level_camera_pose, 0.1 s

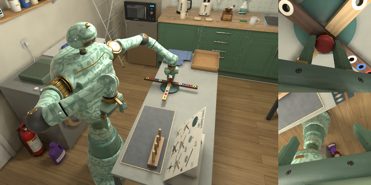R -140 685 619, 0 100 0, -52 0 -86, 110. L 242 1031 1372, -1 100 2, 99 1 15, 34. Base. Camera 1127, -2 65 76, 100 3 0
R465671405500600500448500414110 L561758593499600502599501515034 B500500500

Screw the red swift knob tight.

L561758593499600502600501509000
